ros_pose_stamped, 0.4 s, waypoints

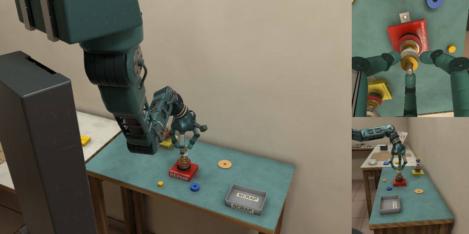R 494 221 126, -1 1 -100, -94 35 1, 35, tips 0 -26 152, 22 13 152, -22 13 152. Base. Camera -330 -638 949, 59 64 -50, 73 -68 -2
pose: {position: {x: 0.4944, y: 0.2214, z: 0.1258}, orientation: {x: 0.570, y: -0.822, z: -0.005, w: 0.001}}
gripper: {position: 0.0349}
thumb: {thumb_x: 0.0000, thumb_y: -0.0259, thumb_z: 0.1524}
index: {index_x: 0.0220, index_y: 0.0127, index_z: 0.1518}
middle: {middle_x: -0.0225, middle_y: 0.0130, middle_z: 0.1522}
base: {forward: 0.0000, left: 0.0000, turn_left: 0.000}

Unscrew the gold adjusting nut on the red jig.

pose: {position: {x: 0.4955, y: 0.2221, z: 0.1251}, orientation: {x: 0.115, y: -0.993, z: -0.003, w: 0.000}}
gripper: {position: 0.0362}
thumb: {thumb_x: 0.0000, thumb_y: -0.0256, thumb_z: 0.1520}
index: {index_x: 0.0222, index_y: 0.0128, index_z: 0.1517}
middle: {middle_x: -0.0235, middle_y: 0.0134, middle_z: 0.1522}
